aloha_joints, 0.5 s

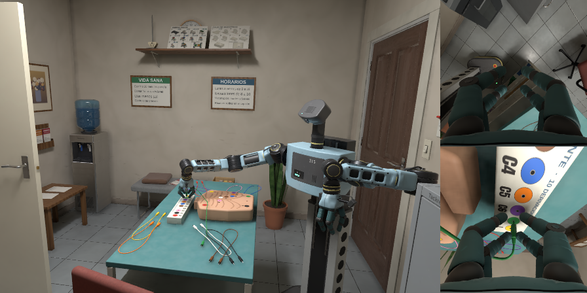R joints 53 53 -38 58 37 -104 18, 483 -583 73, -20 -37 -91, 88 -47 0, 18, tips 19 -17 131, 19 17 131, -19 11 130, -19 -11 130. L joints 131 78 -118 126 -80 100 47, 368 320 211, 0 10 -99, 100 0 0, 23, tips 19 19 131, 19 -20 131, -19 -20 131, -19 19 131. Torso joints 685. Base. Camera 1261 870 693, -56 -80 -19, -82 57 2
[2.282, 1.366, -2.051, 2.207, -1.402, 1.740, 0.814, 0.20, 0.019, 0.019, 0.131, 0.019, -0.020, 0.131, -0.019, -0.020, 0.131, -0.019, 0.019, 0.131, 0.920, 0.924, -0.665, 1.014, 0.650, -1.810, 0.318, 0.16, 0.019, -0.017, 0.131, 0.019, 0.017, 0.131, -0.019, 0.011, 0.130, -0.019, -0.011, 0.130, 0.685, 0.000, 0.000, 0.000]

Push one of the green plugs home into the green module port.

[2.282, 1.364, -2.051, 2.206, -1.401, 1.739, 0.814, 0.21, 0.019, 0.020, 0.131, 0.019, -0.020, 0.131, -0.019, -0.020, 0.131, -0.019, 0.020, 0.131, 0.915, 0.920, -0.667, 1.005, 0.649, -1.800, 0.318, 0.16, 0.019, -0.018, 0.132, 0.019, 0.017, 0.131, -0.019, -0.004, 0.123, -0.019, 0.004, 0.123, 0.684, 0.000, 0.000, 0.000]
